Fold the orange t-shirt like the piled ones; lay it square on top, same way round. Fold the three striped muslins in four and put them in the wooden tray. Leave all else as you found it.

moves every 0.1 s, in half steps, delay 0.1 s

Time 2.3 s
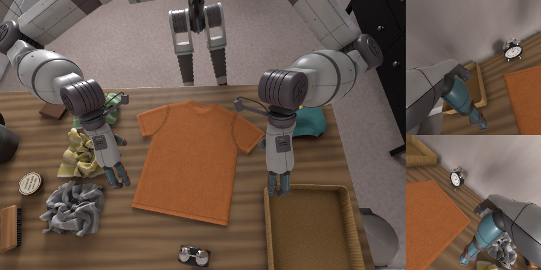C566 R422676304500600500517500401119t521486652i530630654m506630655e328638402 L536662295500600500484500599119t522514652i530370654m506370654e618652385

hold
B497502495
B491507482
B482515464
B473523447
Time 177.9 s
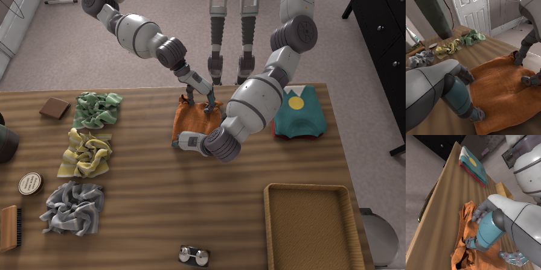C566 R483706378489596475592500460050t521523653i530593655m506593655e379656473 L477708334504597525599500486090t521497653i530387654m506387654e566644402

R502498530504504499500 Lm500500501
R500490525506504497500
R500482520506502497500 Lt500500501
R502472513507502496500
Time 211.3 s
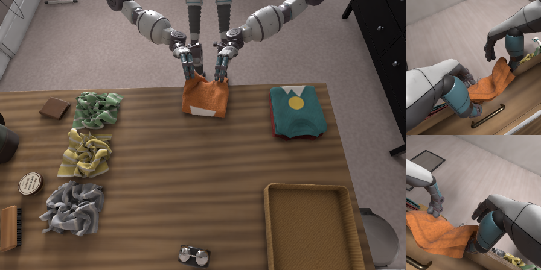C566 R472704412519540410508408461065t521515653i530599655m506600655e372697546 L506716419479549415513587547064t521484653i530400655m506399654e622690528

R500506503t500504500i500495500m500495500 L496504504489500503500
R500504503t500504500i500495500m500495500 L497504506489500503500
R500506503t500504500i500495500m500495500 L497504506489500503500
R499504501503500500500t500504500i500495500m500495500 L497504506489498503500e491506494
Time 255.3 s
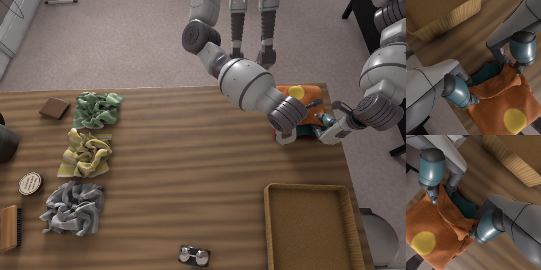C566 R563698351501565576524573436000t522545653i531564655m507559654e488656417 L595698350491566575517427566002t521459654i530437655m507436654e662646426

hold
hold
R499498501 L500498500
Rt503532486i498479490m499494495 L501498501t504463485i499521490m499508495
R499496504t501513495i499500499m498507499 L501496504t502483493i500503497m499496498
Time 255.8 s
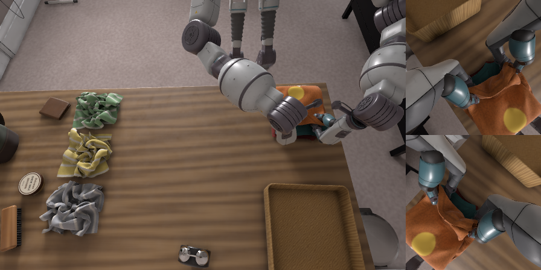C566 R563698351501566575524573436000t522545653i531564655m507559654e487656417 L595698350491566575517427566002t521459654i530437655m507436654e662646426

R499496504t500494499i500513499m499513499 L501496504t501502498i500486500m499485500
R499494504t500488500i500517500m500519501 L501494504t501507499i501483500m500484501
R500494503t500485502i500515499m500519502 L500496503t500510500i500484499m500485501
R500498503t500492501i500507499m500517502 L500500503m500488502
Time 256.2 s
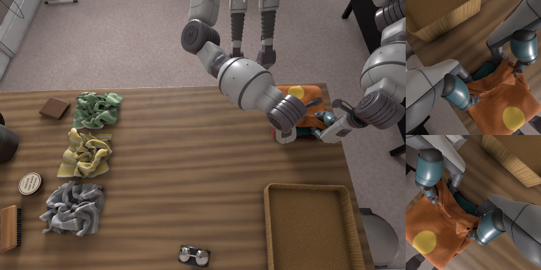C566 R562697351501566575524573436011t521541652i530576655m506570652e487657418 L595696351491566575517427566014t522460653i530425655m506426653e663646426

R499500501t500498500i500500499m500514502 L501502501t500502501i500498500m500490502
R499502496t500501500i500498500m500512502 L503500497i500501501
R501502490m500510503 L503500491t500495499i500500501m500498500
R503500483 L503498483t500499500i500502500m500501501
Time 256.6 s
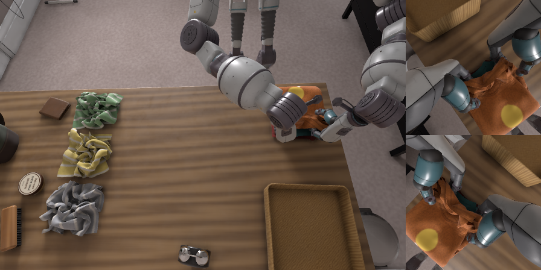C566 R562696352501566575524573436028t521534653i530582654m506582653e486656418 L595696351491566575517427566029t522466654i530417655m506417654e663645426

R501500479m500506502 L502498477m500503500
R500498475m500505502 L501494473
R501496473m500501501 L501494473
R502492472m500498501 L501494473
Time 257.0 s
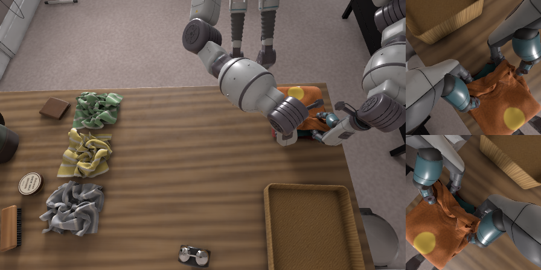C566 R562695349501566575524573436030t521534653i530581654m506588655e489654416 L595695348491566575517427566026t521465653i530419655m506418655e660644424

R502492472m500494499 L501492473
R501490473497498500500t500502499m500497498 L501490473496500501500
R500486475493498499500t501506499i500497500m500497498 L502486475492502500500
R500480480489498497500t501509498i500495499m500498499 L505482480489504500500
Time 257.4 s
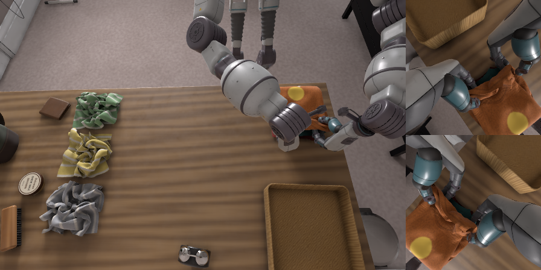C566 R562694342501566575524573436027t521535653i530581654m506584655e493650413 L595693342491566575517427566026t521465654i530419655m506418654e656641421

R497478486483496497500t501510498i500494498m500497499 L505476486484506502500
R496474490482496496500t499495501i500503500m500498500 L505474489482506502500
R496474490482496496500 L506472491482506502500
R494474489482496496500 L505474489482506502500
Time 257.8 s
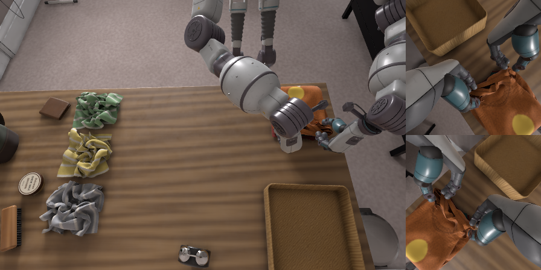C566 R562690339501573568527566430016t522543652i530577653m506581654e490649413 L597690338493573568520434572026t521465654i530419655m506418654e658640421

R496474487482494496500e472492503 L505474489482506502500e530490509
R496476490483494497500 L505476489482504502500
R494476492486496497500 L504476493484504502500
R497482494489498497500 L504484496489504503500
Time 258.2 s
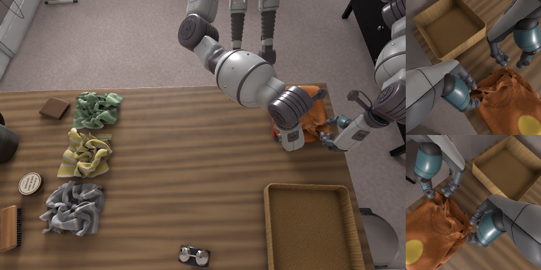C566 R561685336500581559531556423025t521535653i530581654m506581654e485648414 L598685335495581558524444580026t521465654i530419655m506418654e664638423

R497488494491498497500 L504490496492504503500
L501494496
hold
hold
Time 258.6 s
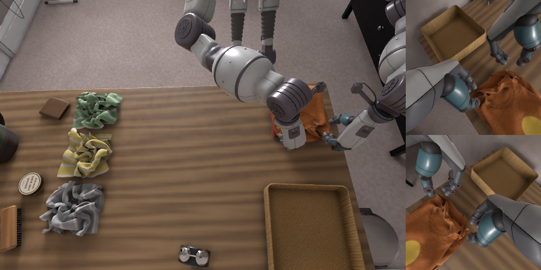C566 R560682335500585553533550420025t521535653i530581654m506581654e482648414 L598682334495585553527450582026t521465654i530419655m506418654e666638425

R500500500
hold
R501498504497500500500t500496500i500504500m500504500 L500500506497500500500t500503500i500497500m500497500
R504498513494498500500t500492500i500507500m500507500 L500498514493502499500t500507500i500493500m500494500
R507494524489496500500t501491500i500508500m500508500 L503494525487506499500t500508500i500491500m500492500
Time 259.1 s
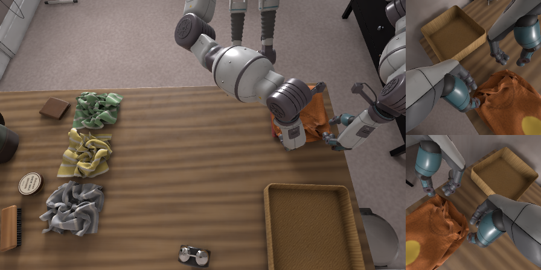C566 R560682335501585553533550420026t521535653i530581654m506581654e482648414 L598682334495585553526450582026t521465654i530419655m506418654e667638425

R510492535486492500500 L503488537482508499500t500506500i500494500
R513488544482492499500 L505488547477510500500
R515488551480490497500t500499500 L505488555476512499500
R516488555480490497500 L504490557475512500500
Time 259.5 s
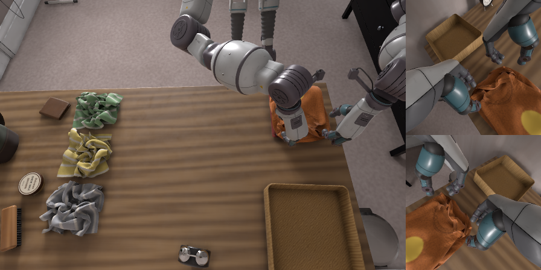C566 R562681340499590544537542417044t522526653i530590654m506590654e477652418 L599680340498591542530460587043t521474654i530410655m506410654e676640431

R515490556480490497500 L501494559476510502500
R515494556480490497500 L499498561479510502500e557508553
R512496556477490498500 L498500559480508500500
R512500556479490496500 L497502558483508500500
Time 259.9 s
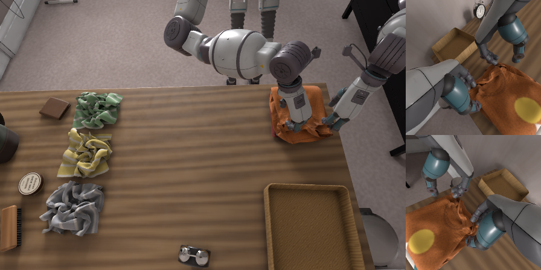C566 R565679351497595530543528414044t522525653i530590654m506590654e469657423 L600679351500597526537476590044t521474654i530410655m506410654e688643442

R508504558480492497500 L497506558483508500500
R508506558480492497500e462518530 L495506557484508502500
R506508556480492497500 L495508557484506502500
R506514554482492496500 L494514555484506502500
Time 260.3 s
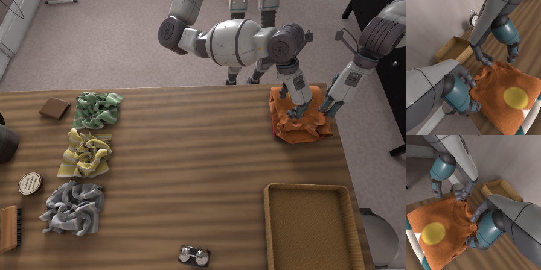C566 R567679361498599515549514414044t522525653i530590654m506590654e462662430 L599680362501599513542488590044t521474654i530410655m506410654e696645452

R508524549484494496500 L495522551484506502500
R505534541487494499500 L496532544487504502500
R503542531490496499500 L498542534492504500500
R502546518 L498548523
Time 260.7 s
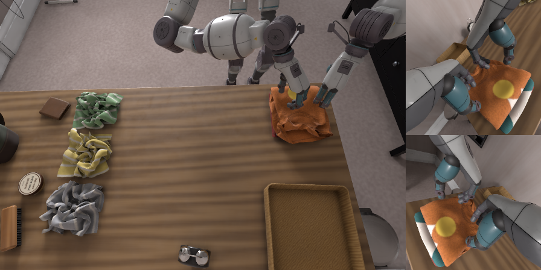C566 R569683371499600503553503415044t522525653i530590654m506590654e456667437 L598683372501600502545498589044t521474654i530410655m506410654e702648461

R502546510499498499500 L499546510
R500540503 L500540503500500500500e503508511
R499532501 L500532500
R500520500 L500520500
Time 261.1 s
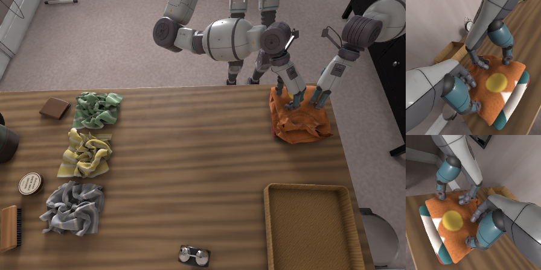C566 R569692373500600500554500416044t522525653i530590654m506590654e454671441 L598692375501600500546500589044t521474654i530410655m506410654e703651465

hold
hold
hold
R500500497 L501500499
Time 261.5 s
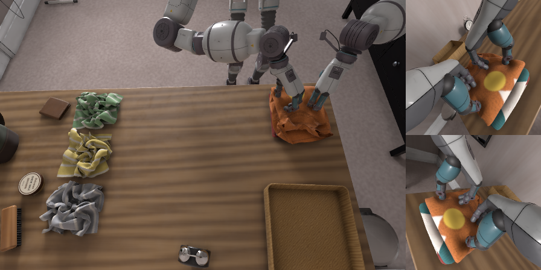C566 R569695373500600500554500416044t522525653i530590654m506590654e454672442 L598695375501600500546500589044t521474654i530410655m506410654e703651466

R500500494 L501500496
R500500492 L501500490t501501499
R500500489 L501500487499500501500
R500500486 L501500487
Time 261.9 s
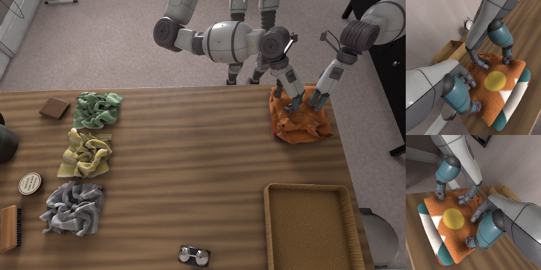C566 R569695373500600500554500416044t522525653i530590654m506590654e454672442 L598695374501600500546500589044t521474653i530410655m506410654e703651465

R500500483 L501500487
R501498484 L501500484
R501498484499502499500 L501500484t499499500
R500500486 L503500486t499499501
